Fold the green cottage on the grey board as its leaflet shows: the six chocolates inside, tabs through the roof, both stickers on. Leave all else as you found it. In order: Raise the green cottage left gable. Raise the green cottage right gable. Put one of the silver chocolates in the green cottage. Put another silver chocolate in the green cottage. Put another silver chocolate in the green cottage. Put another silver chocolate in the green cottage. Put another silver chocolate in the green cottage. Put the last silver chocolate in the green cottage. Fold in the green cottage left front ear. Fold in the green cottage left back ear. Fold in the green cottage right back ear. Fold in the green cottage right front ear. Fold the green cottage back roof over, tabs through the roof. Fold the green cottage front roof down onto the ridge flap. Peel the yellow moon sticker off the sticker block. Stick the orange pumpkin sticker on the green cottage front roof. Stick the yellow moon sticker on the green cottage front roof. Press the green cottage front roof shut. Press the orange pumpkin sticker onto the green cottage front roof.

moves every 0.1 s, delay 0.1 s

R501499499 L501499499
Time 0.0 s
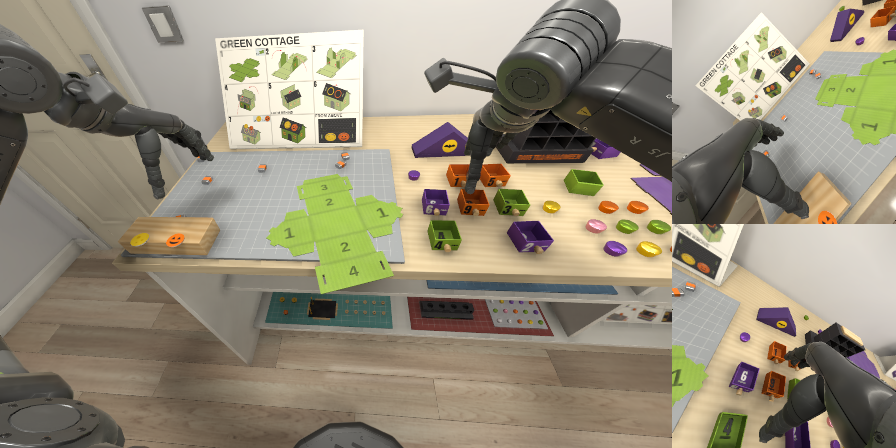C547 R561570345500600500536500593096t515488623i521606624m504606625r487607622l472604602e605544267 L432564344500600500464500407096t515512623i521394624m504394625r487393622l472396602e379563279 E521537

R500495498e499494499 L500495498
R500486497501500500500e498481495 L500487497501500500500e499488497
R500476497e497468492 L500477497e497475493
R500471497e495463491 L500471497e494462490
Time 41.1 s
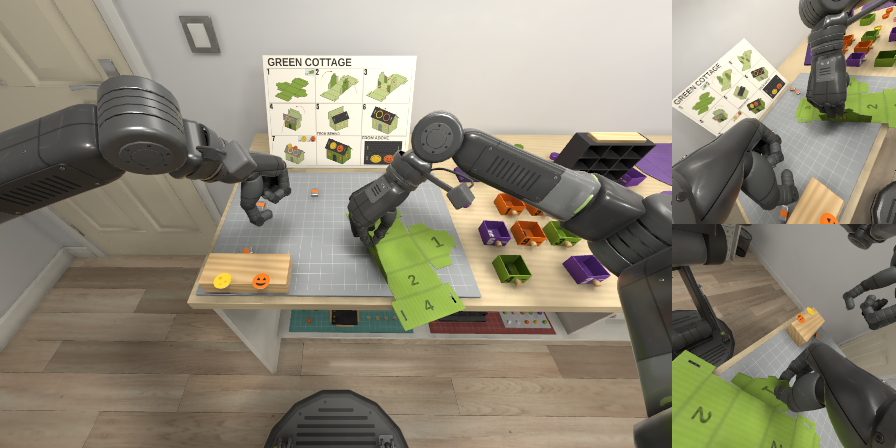C550 R522601324508600503405509471000t515540624i517553626m506544568r490540560l479540554e606565296 L479581325512599493449500414000t517476606i520465572m506457575r490460566l479461559e387550283 E500545

Rt500498500i500502500
Rt500498500i500502500r500500501
Rt500497500i499503500
Rt500492500i499509500m500500502r500500502l500500502
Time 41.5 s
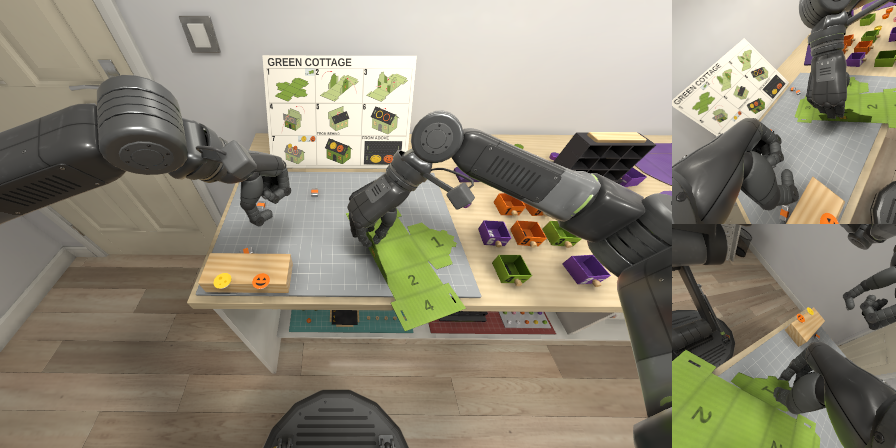C550 R522601324508600503405509471000t515537624i516555626m506544569r490540561l479540555e606565296 L479581325512599493449500414000t517476606i520465572m506457575r490460566l479461559e387550283 E500545

Rt500493500i499508500r500500502
Rm500500502r500501503
Rm500500502r500500502l500500502
Rm500500502r500500502
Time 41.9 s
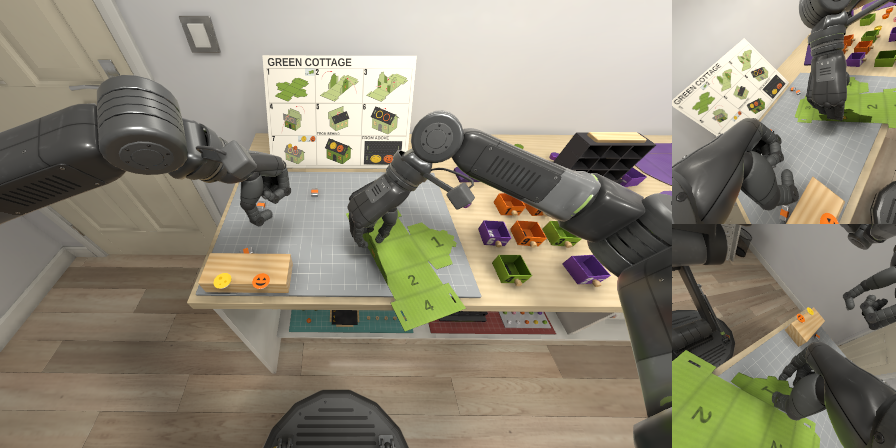C550 R522601324508600503405509471008t515531624i516563626m506544572r491540564l478540558e606565296 L479581325512599493449500414000t517476606i520465572m506457575r490460566l479461559e387550283 E500545

Rm500500502r500500502l500500502
hold
Rm500500501l501499501
R500498499
R500496499
R500492499
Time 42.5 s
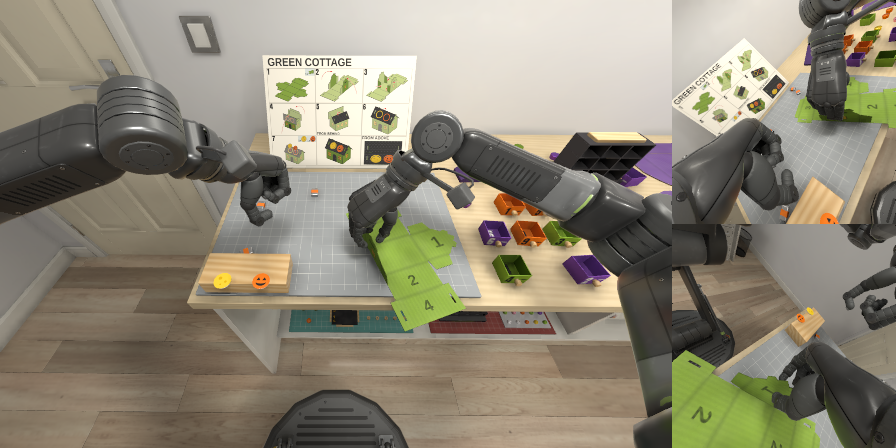C550 R522601324508600503405509471008t515530624i516563626m506544574r491540566l479539559e605565296 L479581325512599493449500414000t517476606i520465572m506457575r490460566l479461559e387550283 E500545

R499488499
R499483499
R498479498
R499478498e498487503
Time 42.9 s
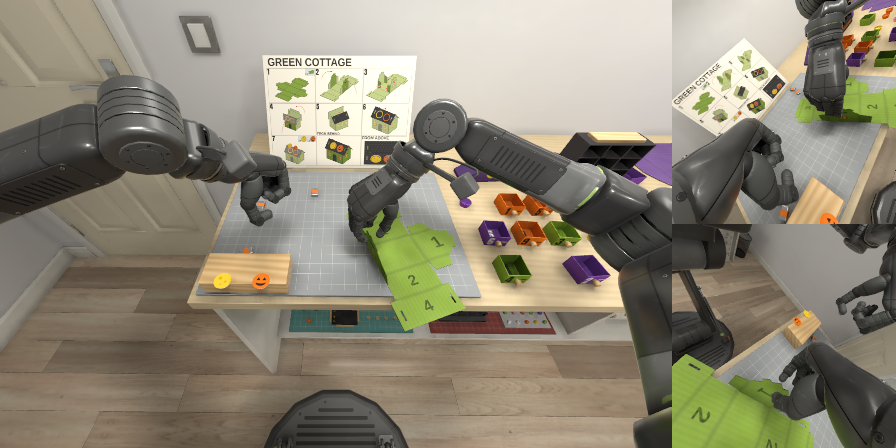C550 R521595324508600503405509471008t515530624i516563626m506544574r491540566l479539559e605562297 L479581325512599493449500414000t517476606i520465572m506457575r490460566l479461559e387550283 E500545

R499480499
R500483499
R500484499
R501487499
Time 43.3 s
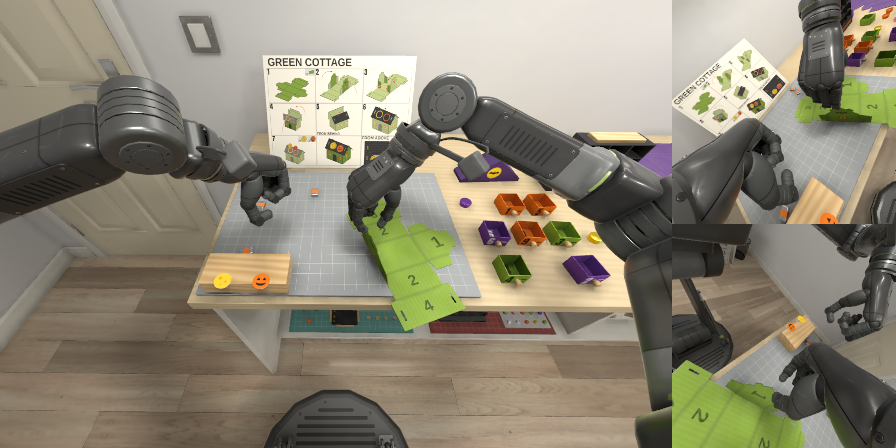C550 R521588324508600503405509471008t515530624i516563626m506544574r491540566l479539559e604558298 L479581325512599493449500414000t517476606i520465572m506457575r490460566l479461559e387550283 E500545

hold
R500498499
R500499499
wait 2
Rt500496501i499507501
Rt500483503i499520502
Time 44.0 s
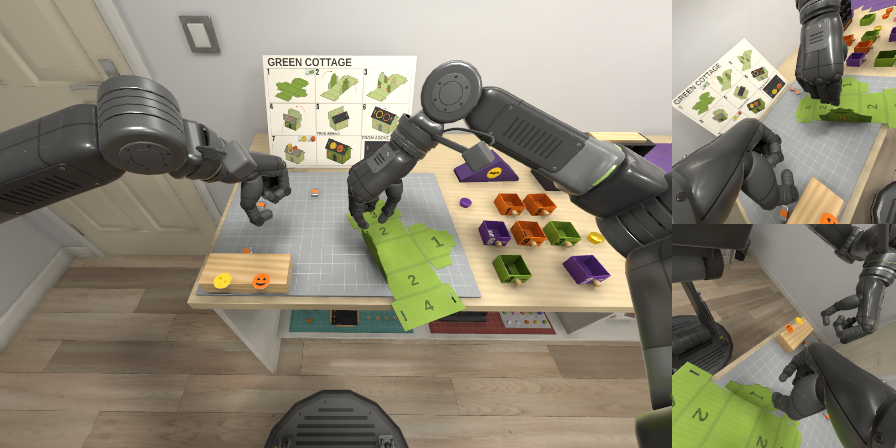C550 R521586324508600503405509471008t515530624i516563626m506544574r491540566l479539559e604557298 L479581325512599493449500414000t517476606i520465572m506457575r490460566l479461559e387550283 E500545

Rt500468501i499534500
Rt500463498i500535497
Rt500472496
hold
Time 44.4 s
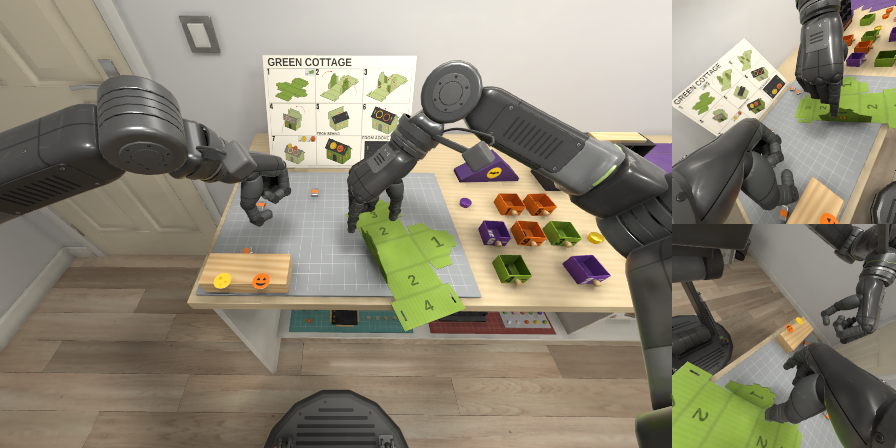C550 R521586324508600503405509471060t515497625i515600626m506544574r491540566l479539559e604557298 L479581325512599493449500414000t517476606i520465572m506457575r490460566l479461559e387550283 E500545

hold
hold
hold
Ri500501500 Lt500502504i500501513
Lt501511513i501488540
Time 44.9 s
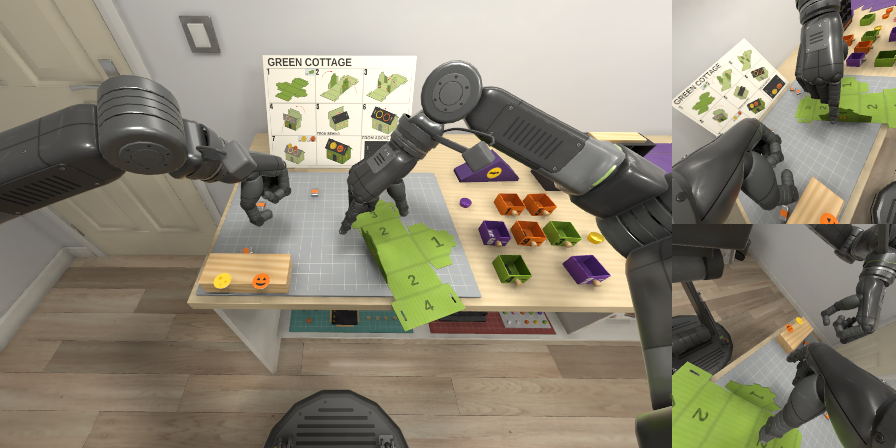C550 R521586324508600503405509471072t515488623i515605624m506544574r491540566l479539559e604557298 L479581325512599493449500414000t517476606i520465572m506457575r490460566l479461559e387550283 E500545

Lt501524518i499453553
Lt499531513i497436539
Lt499525504i498440512
Lt498513499i496469497
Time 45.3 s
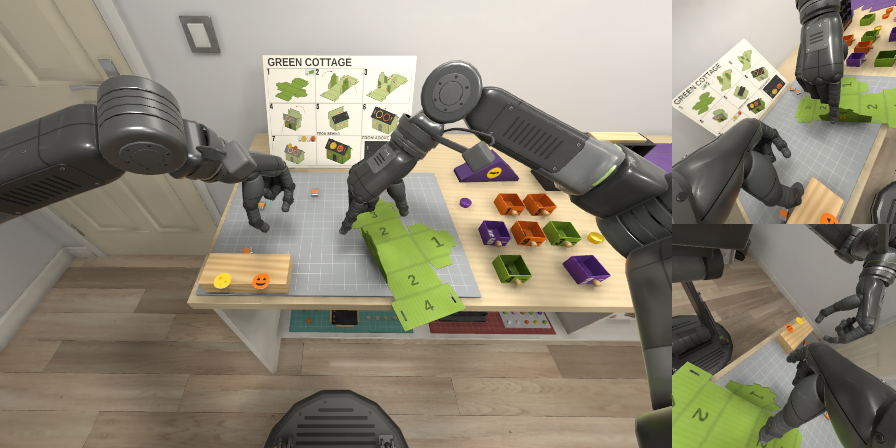C550 R521586324508600503405509471072t515487623i515604624m506544574r491540566l479539559e604557298 L479581325512599493449500414052t517503625i519414628m506457575r490460566l479461559e387550283 E500545

Lt498506498i497488496
hold
hold
Lt500501500
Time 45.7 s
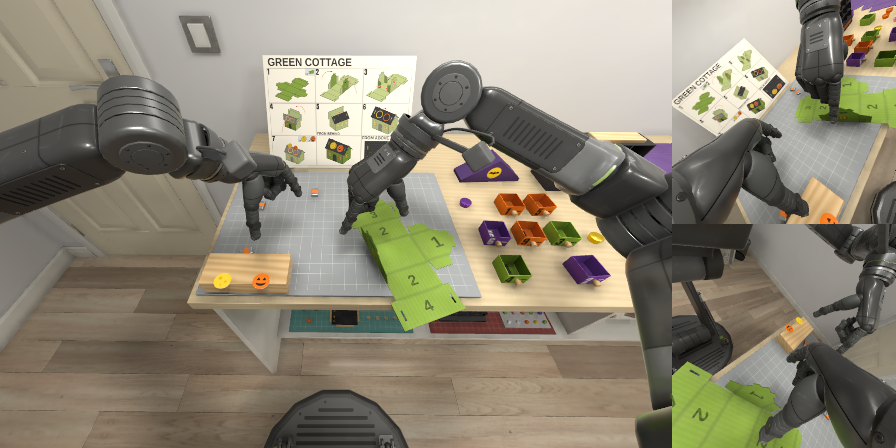C550 R521586324508600503405509471072t515487623i515604624m506544574r491540566l479539559e604557298 L479581325512599493449500414071t515512623i515394624m506457575r490460566l479461559e387550283 E500545

hold
hold
hold
R513500504500501500500t500502501i500498501 L509496497501503503500t500498501i500508502
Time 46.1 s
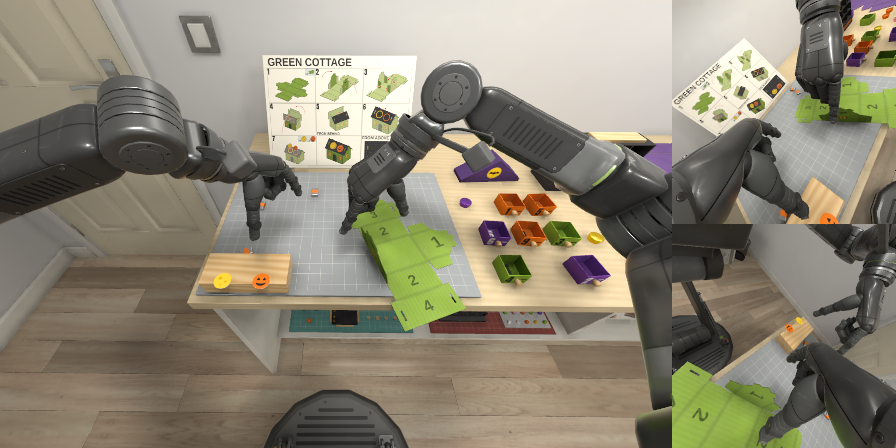C550 R521586324508600503405509471072t515487623i515604624m506544574r491540566l479539559e604557298 L479581325512599493449500414072t515512623i515394623m506457575r490460566l479461559e387550283 E500545

R527503510500503501500t500508501i500492501 L519493495503507505500t500492501i500511502
R541510516500504502500t500512501i500488501 L533496493505512507500t500489501
R548516519500504502500t500514501i500488498 L541502490507515509500t500488501i500506501e532490528
R550521519499503501500i500489492 L547507488508516509500t500495500i500505500e539490530
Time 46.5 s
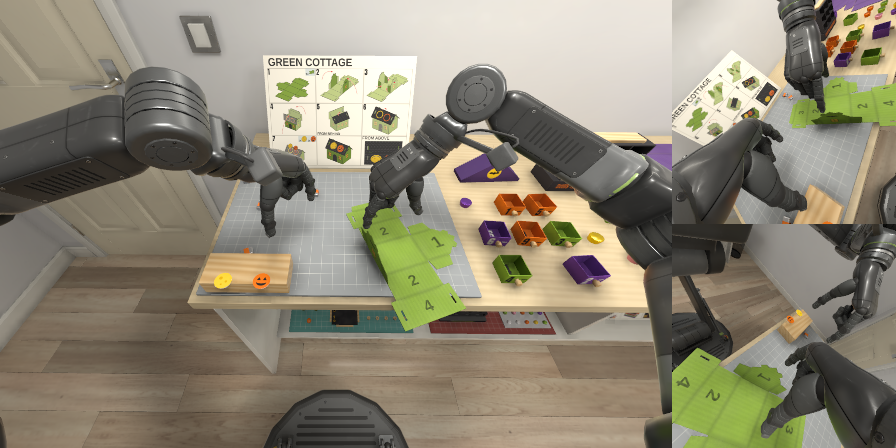C550 R535590330506600502403507475055t515498625i515592625m506544574r491540566l479539559e612560292 L490580323502600498437500423056t515502624i515405626m506457575r490460566l479461559e397547292 E500545

R548523519499503501500i500488484 L547510488508516509500t500497500i500502500
R547525518500503501500t500501498i501489485 L547513488508516508500t500490501i500509501m500500499r500500499
R546526519500504501500t500504494i501490490e514507485 L548515487509516507500t500497500i500501500
R544528518500504501500t501510486i502490496e511506487 L549517487510516507500t500490500i500509500
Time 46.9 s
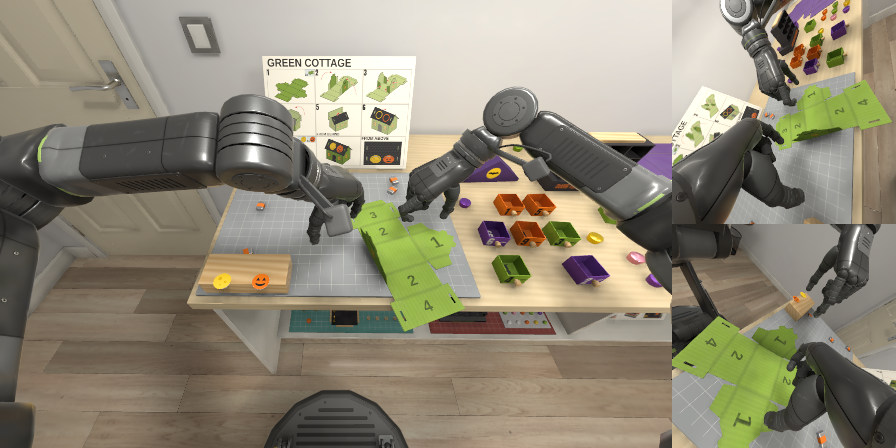C550 R555601338504600501402504480041t515505624i516577609m506544574r491540566l479539559e619564285 L509585319491599511421499439044t515494625i515412626m506457574r490460566l479461559e415546304 E500545

R542530517500503501500t501511483i501497499 L549520486511517506500t501481499i501519499m500500497r500500497l500500498
R534531513t501510487i501496500 L548522487511517505500t500503500i500497500m500500501r500500501l500500501
R524530509500501500500t501509493i500498500 L547525486511516505500m500500501r500500501
R512518505t500504500 L545528487511516504500e548509507
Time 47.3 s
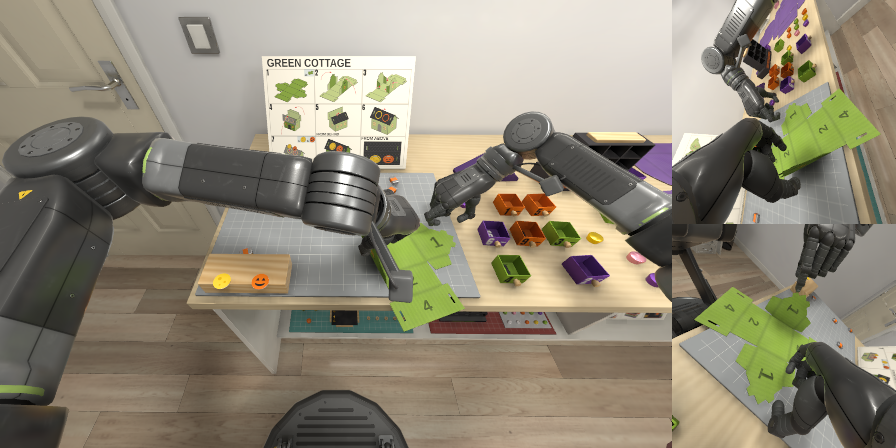C550 R569614344503600500402503482024t517518607i517571608m506544574r491540566l479539559e620568282 L529595314486595528409499459040t515491625i515414626m506457574r490460566l478461559e436548310 E500545

R504506501t500507498i501491497m500500498r499500498l500501499 L543531487510515503500e545512504
Rt500502500i500499500m500499500r499500500l500501500 L533533490507511502500i500499499e534517502
Rt501502499m500500501 L522533493505507501500e525520500
Rt500501500r500500501l500500501 L510521497
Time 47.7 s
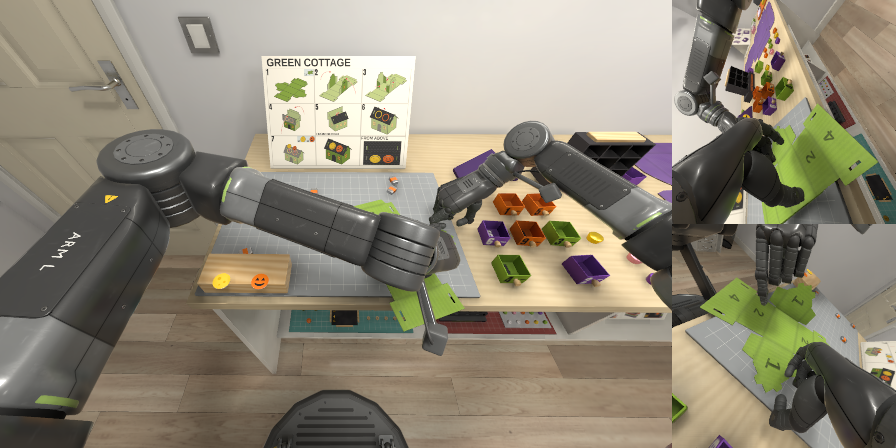C550 R570616345503600500402503483017t517523606i517568607m506543574r490540566l479540559e620569282 L543608311488591540403499474048t515497625i515410625m506457574r490460566l478461560e451554311 E500545

Rt500501500
Ri500501500
hold
R499499499 L499499499
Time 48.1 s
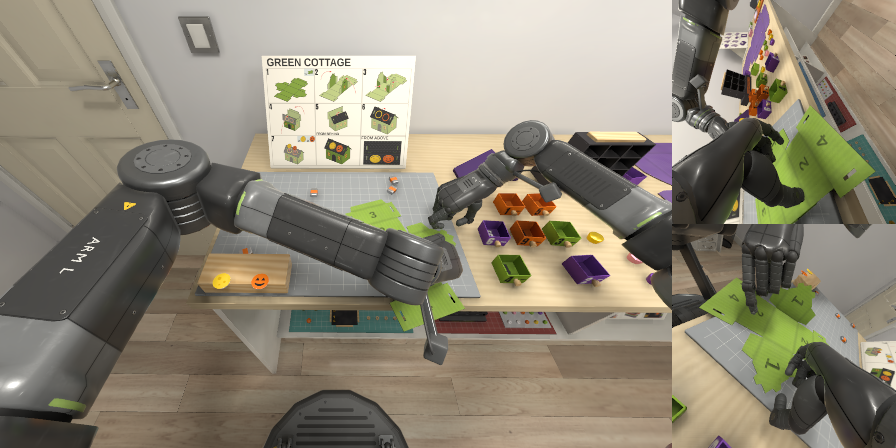C550 R570616345503600500402503483017t517524606i517570607m506544575r490540566l479539560e620569282 L545610311489590541403499475049t515497625i515410625m506457574r490460566l478461560e452555311 E500545

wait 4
R498498500 L498499499
hold
R498499499
hold
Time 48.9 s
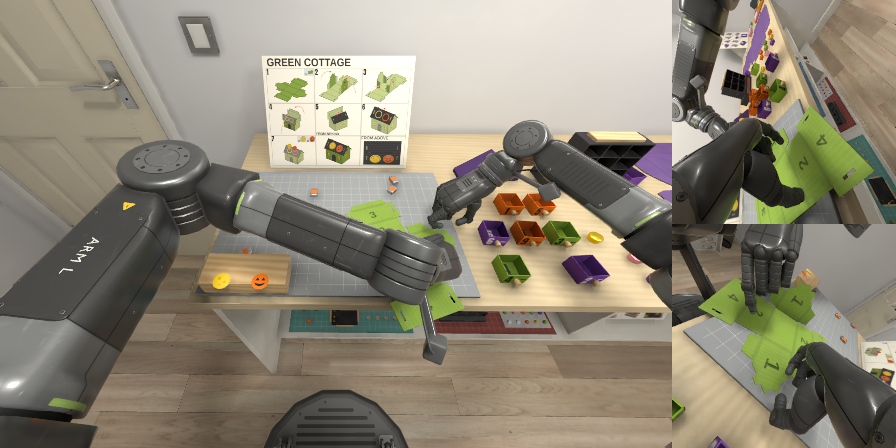C550 R570615345503600500402503483017t517524606i517570607m506544575r490540566l479539560e620569282 L544610311489590541403499475049t515497625i515410625m506457574r490460566l478461560e452555311 E500545

R499499499
hold
Ri503494503
Ri504490495
Ri503489495
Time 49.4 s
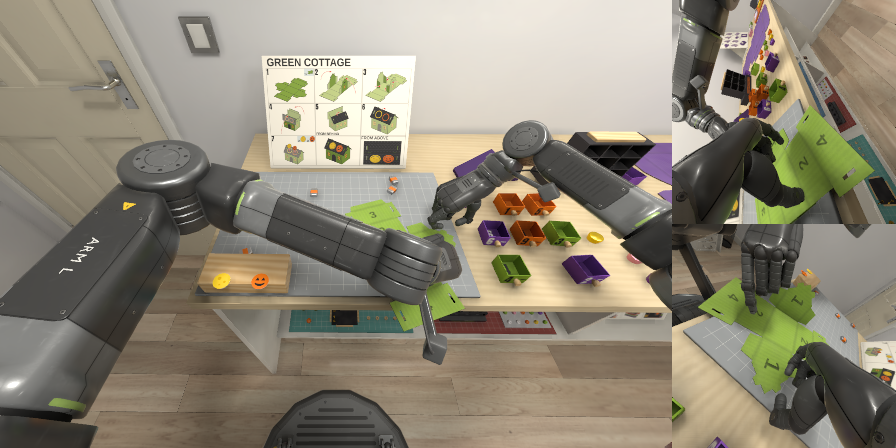C550 R570616345503600500402503483014t517524606i520562606m506544575r490540566l479539560e620569282 L544610311489590541403499475049t515497625i515410625m506457574r490460566l478461560e452555311 E500545

Ri502489494
Ri501491493
Ri500491493
Ri499492492
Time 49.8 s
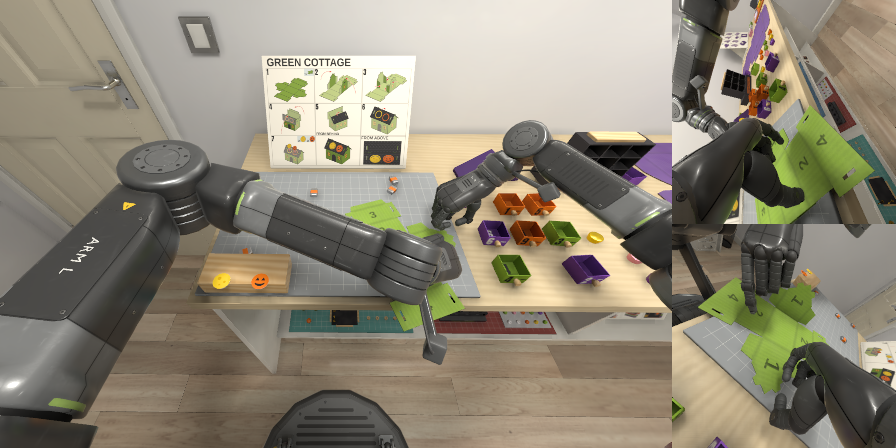C550 R570616345503600500402503483009t517524606i521552598m506544575r490540566l479539560e620569282 L544610311489590541403499475049t515497625i515410625m506457574r490460566l478461560e452555311 E500545

Ri499493492
Ri500493492
Ri499494491
Ri500495491
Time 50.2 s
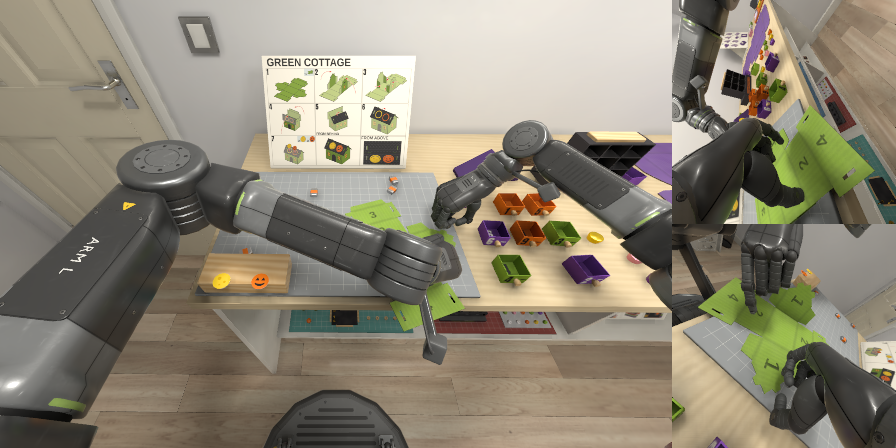C550 R570616345503600500402503483004t517524607i521542587m506544575r490540566l479539560e620569282 L544610311489590541403499475049t515497625i515410625m506457574r490460566l478461560e452555311 E500545

Ri499495491
Ri500496491
R499499499i500497492 L499500500
R499504499i500497492 L499508500
